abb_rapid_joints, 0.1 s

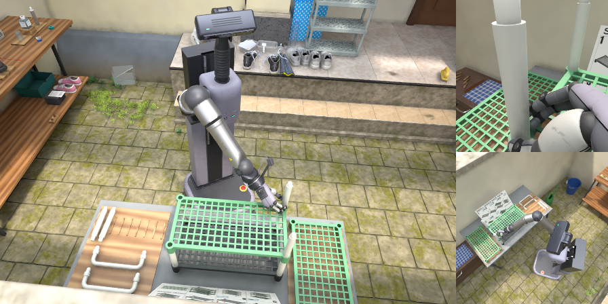R joints 138 9 17 96 -38 10 74, 626 -11 227, 22 72 -66, 95 -32 -3, 21, tips 12 21 105, 20 56 106, 5 54 105, -8 36 47. Torso joints 689. Base. Camera 1104 -473 1196, -61 29 -74, 42 91 2
MoveAbsJ [137.8,9.3,16.6,96.3,-37.8,10.3,74.5], vmax, fine, tool0;
g_MoveTo 21.2;
Set_thumb [12.5,21.3,105.1];
Set_index [19.6,56.4,106.0];
Set_middle [5.2,53.8,104.5];
Set_ring [-8.3,36.4,46.7];
Set_torso [689.5];
Set_base [0.0,0.0,0.0];

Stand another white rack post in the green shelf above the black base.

MoveAbsJ [138.7,9.0,15.3,97.3,-38.1,11.1,75.9], vmax, fine, tool0;
g_MoveTo 34.1;
Set_thumb [12.6,15.7,104.1];
Set_index [19.5,62.5,105.0];
Set_middle [5.2,64.3,104.5];
Set_ring [-8.3,34.4,51.2];
Set_base [0.1,0.1,0.0];
